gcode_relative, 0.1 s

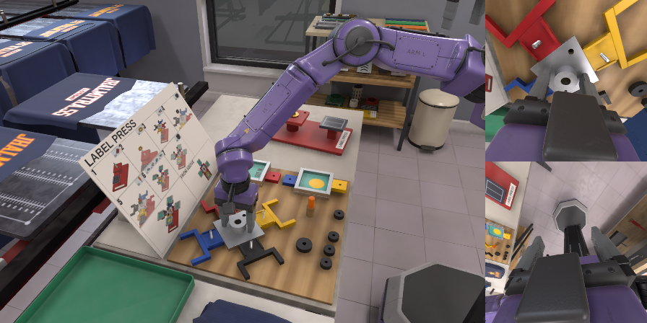R 358 11 389, 0 0 -100, 0 -100 0, 94. L 190 771 36, 0 0 -100, -64 -77 0, 58. Base. Camera -416 963 693, 76 -27 -59, -35 -93 -4

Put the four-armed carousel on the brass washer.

T2 G91 G1 X0.1 Y0.1 Z-0.3 A0.0 B0.0 C0.0 S17.9
